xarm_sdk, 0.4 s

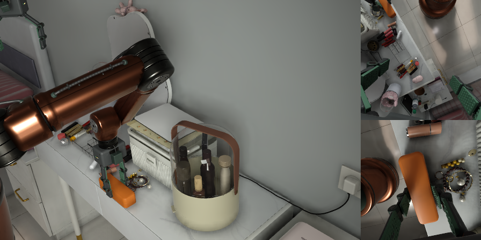R 431 -364 33, 0 0 -100, 71 -71 0, 49. L 643 -62 469, 0 0 -100, 0 100 0, 138. Camera -623 -692 929, 86 7 -51, 5 -100 -6
right.set_servo_cartesian([430.7, -363.6, 32.9, -179.9, 0.1, 45.0])
right.set_gripper_position(302)
left.set_servo_cartesian([642.9, -62.4, 469.3, 180.0, 0.0, -180.0])
left.set_gripper_position(850)

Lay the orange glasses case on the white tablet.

right.set_servo_cartesian([430.2, -363.6, 49.0, -180.0, 0.1, 45.0])
right.set_gripper_position(244)
left.set_servo_cartesian([642.9, -62.5, 469.3, 180.0, 0.0, -180.0])
